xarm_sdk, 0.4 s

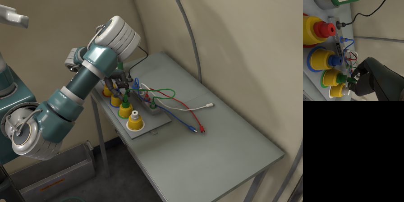R 431 -39 101, -2 -73 -68, 100 -8 6, 5, tips 14 33 125, 16 62 126, 7 45 63, -10 43 56, -21 38 54. Base. Camera -13 -707 794, 49 56 -67, 75 -66 0
arm.set_servo_cartesian([430.9, -38.8, 101.0, 175.3, 46.7, 82.0])
arm.set_gripper_position(47)
arm.move_thumb(14.5, 33.4, 124.6)
arm.move_index(15.5, 62.3, 126.2)
arm.move_middle(6.5, 45.2, 63.2)
arm.move_ring(-10.4, 42.9, 55.6)
arm.move_little(-20.8, 38.4, 53.9)
base.move(0.0, 0.0, 0.0)

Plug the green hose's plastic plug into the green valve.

arm.set_servo_cartesian([431.4, -42.1, 111.0, 177.7, 30.7, 79.5])
arm.set_gripper_position(94)
arm.move_thumb(14.4, 28.9, 124.6)
arm.move_index(14.7, 65.4, 125.2)
arm.move_middle(6.6, 43.8, 70.6)
arm.move_ring(-10.3, 41.0, 62.7)
arm.move_little(-21.0, 39.3, 58.2)
